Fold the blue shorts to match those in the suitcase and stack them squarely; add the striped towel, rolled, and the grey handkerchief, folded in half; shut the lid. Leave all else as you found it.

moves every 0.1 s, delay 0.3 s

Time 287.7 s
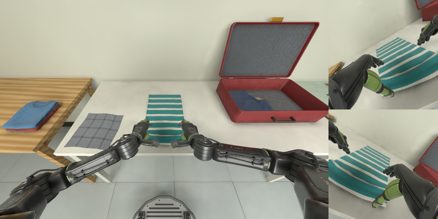C546 R525642337481593531501468595092t515494625i521601626m504602626r488601622l472600605e608597276 L481641339519593531499532405086t515502626i521403627m504399626r487399621l472399604e403612266 E500546

R500511499502500500500i500501498m500497499r500495500 L500511500503499500500t500498499i501503498m500505500r500504500l499502501
R500511500503500500500t499500499i500498500m500496500l500498501e498504498 L500511499503500500500t500497500
R500509500503500500500t499503500i500496500m500495500r500496500 L500509499t500492501i500497499r500503500
R500505500t500504500i500495500m500495500l500498501 L500506500t500497500i500498500m500503500r500504500l500501501
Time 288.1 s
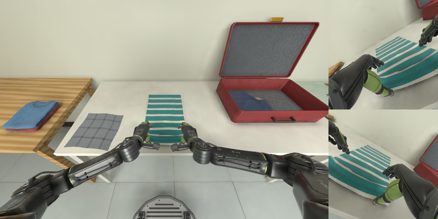C546 R525647337481592534501466594084t516498625i521596626m504597625r488596622l472598605e608599274 L481647339519592534500535406083t515502625i521405627m504404625r487404621l472404607e404614264 E500546

R500503499m500495500r500495500l500497501 L500503500t500497500i500503500m500505500r500506500l500504502
R500502500t500503500i500496500m500495500l500496501 L500502500t500499499i500509499m500505500r500505500
R500501500499500500500t500503500i500496500m500495500r500495500l500492502 L500501500t500497500i500509500m500505500r500506500l501504501
R500501500t500503500i500496500m500495500r500496500 L500500500499500500500t500497500i500503500m500505500l500503500
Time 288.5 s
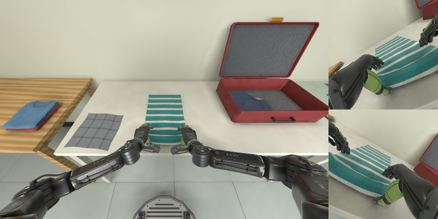C546 R525650338481591536501463593076t515501625i521591626m504592625r488592622l472596607e607600274 L481650340519591535500536407076t515497625i521405626m504408625r487408621l472407608e404615263 E500546

R500501501499500500500t500508500i500496500m500495500r500496500l500494501 L500500500t500496500i500504500m500505500r500504500l500502500
R500501501498500500500t500503500i500496500 L500499501498500500500l499500499
R500500501498500500500t500509500i500496500m500495500r500495500l501495500 L500499501497500500500t500496500i500504500m500505500r500505500l499498499
R500499501497500500500t500503500i500495500 L500499502496500500500t500496500i500504500l499497498
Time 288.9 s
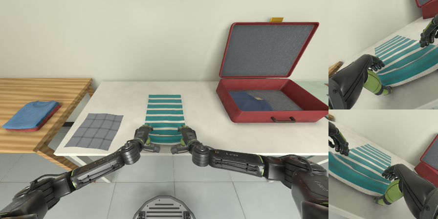C546 R525651338481592534501465594065t515505625i521586625m504585625r488585622l472587609e607600275 L481651340519592535500535406064t515494625i521414626m504415625r487415621l473416611e404615264 E500546

R500499502496500500500t500508500i500495500m499495500r500495500l500496500 L500499502496500500500t500496500i500505500m500505500r500505500l499503498
R500498502496500500500t500503500i500495500 L500499501496500500500t500496500i500505500l499492498
R500499501495500500500t500504500i500495500m500496500r499496500l500496500 L499499501495500500500t500496500i500505500m500504500r500504500
R500499501493500500500t500504500 L499498501494500500500t500495500i500504500
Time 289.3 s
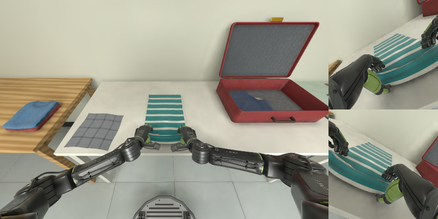C546 R525651339481593530501469595054t515511625i521581626m504580625r488581622l473582609e607600275 L481651341519593530500531405055t515490625i521418626m504420626r487420621l473418611e405614265 E500546

R500498502492500500500t500504500i500496500m500495500r500495500l500495500 L500498502492500500500i500505500m500505500r500505500
R500498503490500500500t500504500l500497500 L500499502490500500500t499495500
R500498503489500500500t500505500i500495500m500495500r500495500l500495500 L500498503488500500500t499495500i500505500m500505500r500504500
R499497502488500500500t500505500 L500498502488501500500r500503500
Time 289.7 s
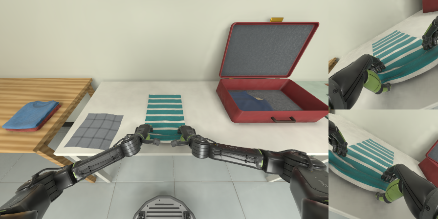C546 R526651339481596520501480598043t515517625i521575626m504575625r487576622l472577609e606597278 L481651341520596520500521402044t516484625i521425626m504425625r487425621l472410609e405612269 E500546

R499497501488500500500t500506500i501496500m500497500r500496500l500497500 L500498502489501500500t500496500i500504500m500503500r500504500
R499497501489500500500t500512498i500494499m500496499r500493500l500494500e497489512 L500497502489500500500t500495500
R500498502490500500500t502525493i500486497m500492498r500493500l500493500 L500497502489500500500t500495500i500502500m500503500r500503500
R501499502489500500500t503529489i499483495m500490497r500494500l500493500 L499498502489500501500t500496499i500503499m500502499r500505500
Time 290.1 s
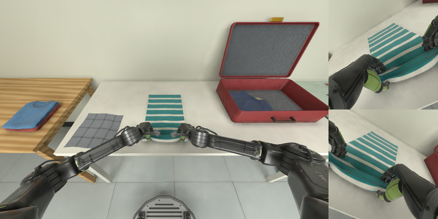C546 R525651340481598503501497600032t515523625i521569626m504570625r487570622l472572609e605594282 L481651342520598503499503400034t515479625i521431626m504430625r487430621l472410609e407609274 E500546

R501499502488500500500t502518493i500489497r500495500l500495500 L499499502489500501500t501483495i500511497m500506498r500507500
R500498502488499500500t500506498i500494499m500496500r500495500l500496500 L500499502488500500500t503472490i499517495m500508497r500506500l500501500e506492514
R500498502489499500500t500502500i500495500m500499501r500496500l500497500 L500498502488500500500t503470488i499517495m500509498
R500498502489500500500t499500501i500497500r500497500l500497500 L500498502488500500500t502483493r500503500l500501500
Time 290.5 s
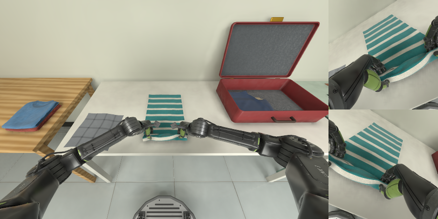C546 R526651340480597489501512599004t517541620i521560624m504561623r487563622l472564609e604590286 L481650342519597489500488401025t515474624i521434625m504433625r487434621l472410609e408607279 E500546

R499499502488500500500t499500500 L501498501489500500500t501493498i500508498m500504500r500504500l500502501
R499499501489500500500t499497501i500500499m500501501r500501500l500501500 L500498501490500500500t501498500i500507498r500505500
R500499500492500500500t499493502i500503501m500503501r500505500l500505500 L499499501492500500500t501503502i500505499m500500501r500505500l501501500
R500498500496500500500t499493502i500505501m500503501r500506500l501506500 L500499500496501500500t500505503i500503500l501498499
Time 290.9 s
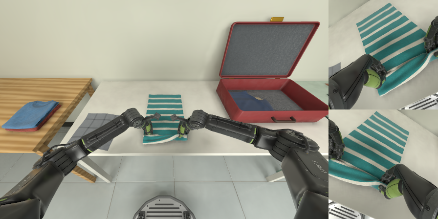C546 R525650341480593469501531595006t516538622i521559625m504560624r487558622l472560609e600587291 L481650343519593469500469405000t516452618i520444623m504443623r487440621l472412609e413604285 E500546

Rt499495501i500504501 L500499499t500507503i500502500m500499501r500502500
R500499499l500502500 L500499499500500500500t500507503i500501500m500499501r500502500l500495499
Lt500506502i500499500
Ri500501500 Lt500505502m500499501
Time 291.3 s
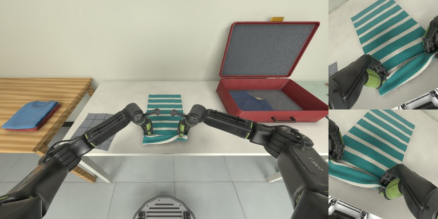C546 R525650341480590462501539592016t515532624i521562625m504563625r487563622l473565609e599587292 L481650343519590462499461408000t516456621i521445624m504443623r488445621l473414610e414603287 E500546

Li500498501l500499500
Lt500503501
Ri500501500 Lt499506501i500492501m500494501r500490501l501521501
R501500499 Ll502522501
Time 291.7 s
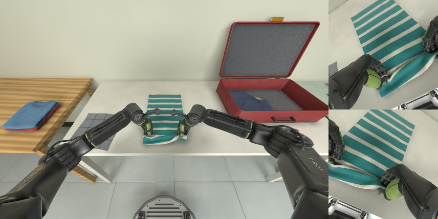C546 R525650341480590462501539592018t515530624i521563625m504563625r487564622l472566609e599587292 L481650343519590462499461408006t516464624i521444624m504442625r488447621l472410609e415603287 E500546

Lm500496500r500493500l500515500
Lr500497499l499505499
Rm500499500r500499500l500499500 Lt500501500r500498499l500503499
Rt501504499i500499500r500494500l500494500 L500495499502500500500r500498500
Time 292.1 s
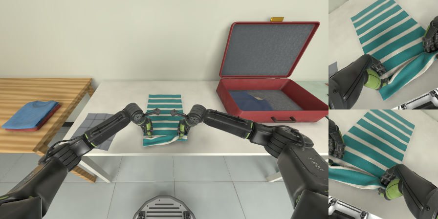C546 R526650341480590462501539592018t515530624i521563625m504563625r487564622l472566609e599587292 L481650343519590462499461408017t515469624i521437625m504437626r488438622l473430610e415603287 E500546

R500499500499500500500t501512497i500494499m500497499 L500489498505500500500i500499500m500499500
R499500501498500500500t503523492i499489496m500494497 L499485497508500500500t500502500i500498500m500498500r500498500l500498500
R499500501497500500500t504530486i499484494m500491496 L499486496510500500500t500501500i500499500m500499500r500499500l500499500
R499499501t503526487i499485494m501491497r500498500l500498500 L499489494512500500500t500503500i500497500m500497500r500497500l500497500
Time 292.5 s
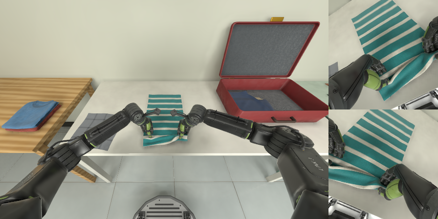C546 R526650341480590462501539592011t515535623i521561625m504562625r487559622l472561609e599587292 L481648343519592465499465406019t515470625i521436625m504436625r488436621l473434609e414603287 E500546

R499499501499500500500 L499493492513500500500t500501500i500499500m500499500r500499500l500499500
R500500500499499500500t504525487i500483494r500498500l500498500 L500495490513500500500t501504500i500496500m500496500r500496500l500496500
R500500500t504526487m500492497r500498500 L500496488512500500500t501501500i500499500m500499500r500499500l500499500
R500499500499500500500m500491497r500498500l501498500 L500497486512500500500t500504500i500496500m500496500r500496500l500496500
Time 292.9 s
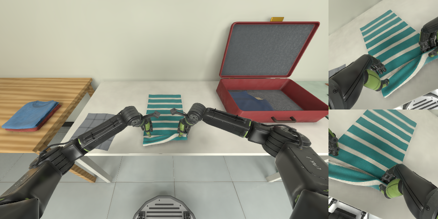C546 R525650342480589459501542591002t516541621i520560624m505558624r487557622l472559609e597587293 L481643341519596482499481402024t514473625i521433625m504433625r488433621l473431609e409604283 E500546

R500499500t503527486i499482493r500498500 L500497485513500500500t500501500i500499500m500499500r500499500l500499500
R500500500499500500500i499481493m500490496r500498500l500498500 L500498485513500500500t500505500i500496500m500496500r500495500l500495500
R500500500498500500500t503528486 L500499485513500500500t500501500i501500500m500499500r500499500l500499500
Rr500498499l500499500 L500501485513500500500t500504500i500497500m500496500r500496500l500496500
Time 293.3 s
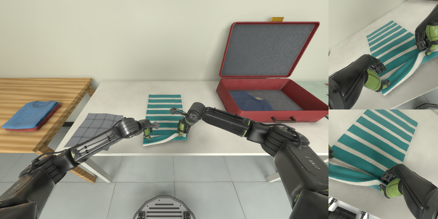C546 R525650342480588458500543590002t516541622i521560625m504558625r487555622l472557609e597587293 L481642337519598498499498400030t515476625i521430625m504430625r488430621l472428609e405606278 E500546

Rt503529485i498481492m500490496l500499500 L500503485512500500500t500501500i500499500m500499500r500499500l500499500
Rt503530485r500498500l500498500 L501506485512500499500t500503500i500497500m500497500r500497500l500497500e494507481
Ri498480492 L500508486512500499500t500501500i500499500m500499500r501500500l500500499e495507480
Rt503530484m501489495 L500510489512500500500t500501500i500499500r500499500l500499500e498508480
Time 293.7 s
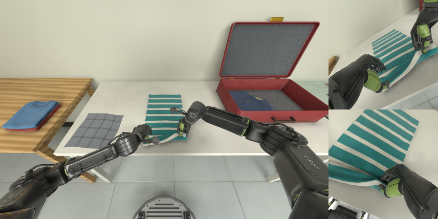C546 R526651342480588456500545589002t517541622i522559625m504557625r487553621l472555609e596587294 L481643331519596519499520402037t515479625i521428625m504427625r487426622l472424609e401610268 E500546

L500512494510499500500t500499500i500501500m500501500r500501500l500501500e500508483
Ri499479491r500499499 L500513498508499500500
L501513499507500500500m500501500
Rt504530484 L501510499
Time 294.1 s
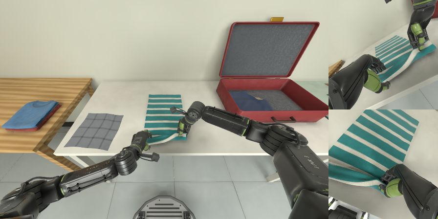C546 R526650343480588456500545589002t516541623i520559626m503557625r487552622l472554609e596587294 L481647328519592535499536407038t515480624i521426625m504426625r488426622l472424609e400613259 E500546

L500504499502500500500
hold
hold
hold
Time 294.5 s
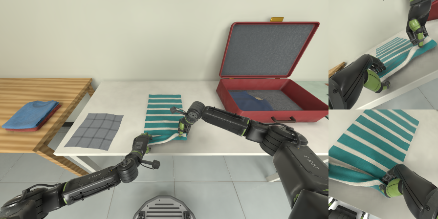C546 R525651342480588456500545589002t514541623i517559625m503557625r487552621l472554609e596587294 L481651328519589541499542409037t515479625i521427625m504427625r488426622l472424609e401615256 E500546

L500498503501500500500t500501500i500499500
L500498507502500500500t500499500i500501500m500501500r500501500l500501500
R500500499501501499500 L500499507501500500500i500501500
L500500506498500500500t500499500r500503500l500503500
L500501504494500500500t501492498i500504499m500502499
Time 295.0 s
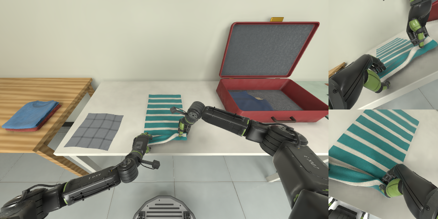C546 R525651342480588456500545589002t514541623i517559625m503557625r487552621l472554609e596587294 L481651329519588543499544410037t515479625i521427625m504427625r488426622l472425609e401615256 E500546

L500502503492500500500t500495500i500505500m500505500r500504500l500504500
L500501502495500500500t500493499i500504500m500502500r500505500l500504500
L500499502498500500500t501481495i500510498m500505499r500505500l500505500
L500499502500500500500t503468487i499517494m500509497r500505500l500505500
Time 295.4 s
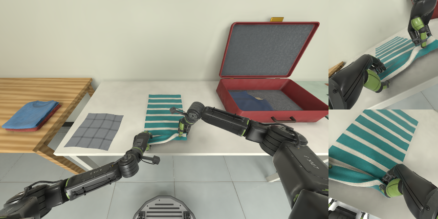C546 R525651342481588457501544590002t514541623i517559625m503557625r487552621l472554609e596587294 L481652332519591536499537407028t516474624i521431625m504430625r488430622l472428609e402614259 E500546

L500499502501500500500t503472487i499516494m500510497r500504500l500504500
L500499502t502482491i500512496m500508498r500504500l501504500
L500499503500500500500t503482492i500513496r500504500l501504500
L500499503498500500500i500514496m500506499
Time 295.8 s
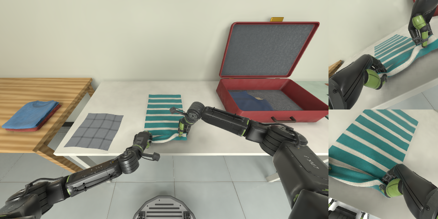C546 R525651342481588457501544590002t514541623i517559625m503557625r487552621l472554609e596587294 L481652333519592535499536407002t516456619i520440623m504437623r488436622l472434609e402614260 E500546

L500498502497500500500t502480490i499516495m500506498r500503500l500503500
L500497503497500500500i499517494m501507498r500503500l500503500
L500497503497500500500t502479489m501507498r500503500l500503500
L500498502496500500500t503478489i499517494m501507498r500503500l500503500
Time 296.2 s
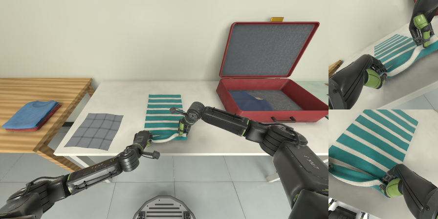C546 R525651342481588457501544590002t514541623i517559625m503557625r487552621l472554609e596587294 L481652334519592533499534406000t517455620i521440624m504441623r488440622l473438609e402614262 E500546

L501498502495500500500m500508497
Lt502477488i498518493r500502500l500502500e499495508
L500499500t502476488i498519493m500509497r500502500
Ll500501500
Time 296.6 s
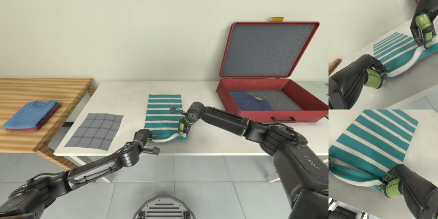C546 R525651342481588457501544590002t514541623i517559625m503557625r487552621l472554609e596587294 L481651335519594528500528404000t517456621i522441625m504441624r488444622l473442609e403613265 E500546

Lt503475487i499520492r500502500l500501500
Lt503474486i499520492m501510496r500502500l500502500
Lr500502500
Li499521492
Lt502473485r500502499l500501500
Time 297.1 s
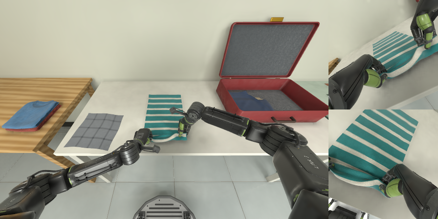C546 R525651342481588457501544590002t514541623i517559625m503557625r487552621l472554609e596587294 L481651335519594527500527404000t516456621i521441625m504442625r488446622l472444609e402612266 E500546

Li498521491
Lt503472485m500510495l500501500
Lr500501500
Li491517492r500501500l500501500
Li490516493
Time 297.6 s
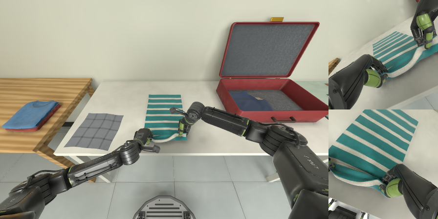C546 R525651342481588457501544590002t514541623i517559625m503557625r487552621l472554609e596587294 L481651335519594527500527404000t518456622i529444625m504443625r488448621l472446609e402612266 E500546

L500500499t503473485m501511495
Li495520491r500501500
hold
hold
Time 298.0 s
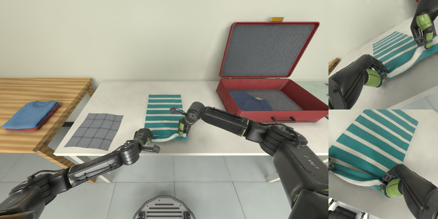C546 R525651342481588457501544590002t514541623i517559625m503557625r487552621l472554609e596587294 L481651335519594527500527404000t515455621i523442626m504443625r488448622l472447609e402612266 E500546

R500496499 L500496502494500500500
R500493499499499500500 L500492503489500500500
R501493499 L500490504488501500500
R500493499499500500500 L500491504488501500500
R500493499499500500500 L500491504487500501500
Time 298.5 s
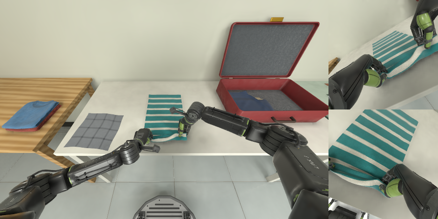C546 R525650342481588457501544590002t514541623i517559625m503557625r487552621l472554609e596586294 L481650336519596521500522402000t515455621i522442626m504443625r487449622l472447609e403610269 E500546

R500493499498500500500 L500492504487500501500
R500494500498500500500 L500493504488501500500
R500495501497500500500 L500494505488501500500
R500495501497500500500 L500494506488500500500
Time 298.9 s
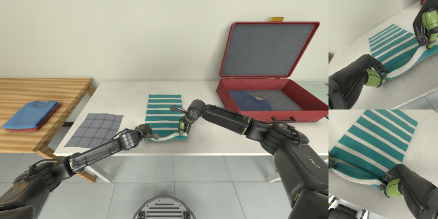C546 R526648342481587455501546589002t514541623i517559625m503557625r487552621l472554609e596585295 L481647337519598503499503400000t515455622i522442626m504443625r488449622l472447609e404606276 E500546

R500495501497500500500 L500495506487500500500
R499495501497500500500 L500496506487500500500
R500496502497500500500 L500496506488500501500
R500497502497500500500 L500497506488500501500
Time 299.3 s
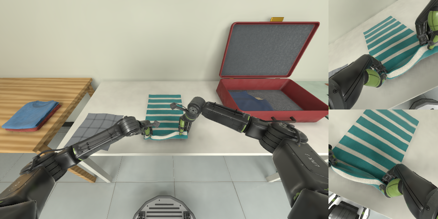C546 R526646342481585451501550587002t514541623i517559625m503556625r487552621l472554609e595585296 L481645339519597484499484401000t515455622i522442626m504443625r488449622l472447609e407603282 E500546

R500498503497500500500 L500498507488500500500
R500499503495500500500 L500499507488500500500
R500500504494500500500 L500499507488500500500
R500500505493500500500 L500500508488500501500
